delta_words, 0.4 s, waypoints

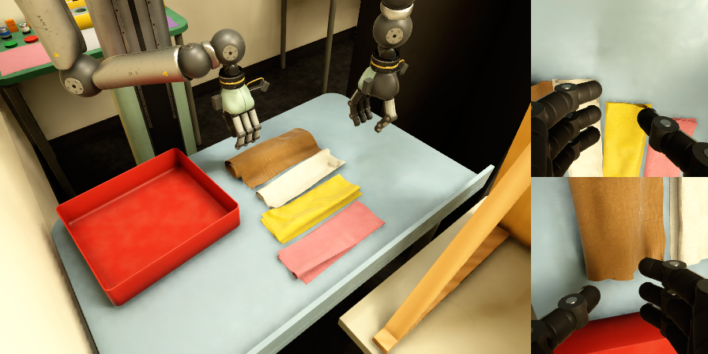R -77 592 749, 5 100 -8, 60 -9 -80, 33, tips 0 -26 145, 23 25 147, 0 25 147, -23 25 146. L 256 551 748, 0 100 -1, 60 -1 -80, 31, tips 0 25 145, 23 -24 147, 0 -24 147, -23 -24 147. Base. Camera 714, -1 70 71, 100 2 0

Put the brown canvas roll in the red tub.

R right 1 down 7 away 2 tipaway 1 open 36t500480500i500519500m500519500r500519500 L left 38 down 11 away 23 tipaway 0 open 36t500520500i500482500m500481500r500481500 B500500500
